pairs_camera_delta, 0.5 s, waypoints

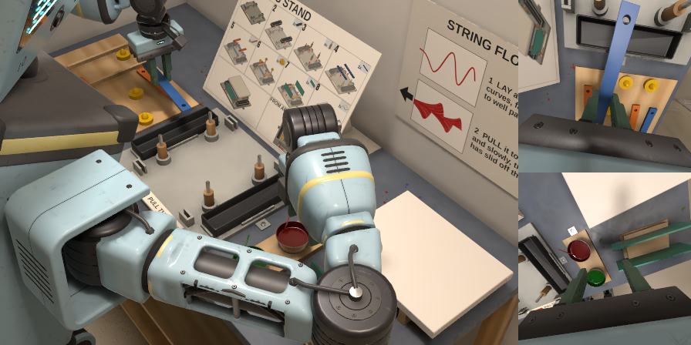R 76 86 1135, 1 72 69, 43 62 -65, 62. L -220 -213 1509, 0 71 71, -85 37 -38, 21. Base. Camera 995, -1 -72 -69

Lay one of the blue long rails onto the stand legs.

R: position x=+0 y=-1 z=+0 rotation rx=+0.1 ry=+0.0 rz=+0.0 | L: position x=+142 y=+80 z=-117 rotation rx=-0.3 ry=-3.2 rz=-3.6 grip=-8 | base forward=+0 left=+0 turn_left=+0.0
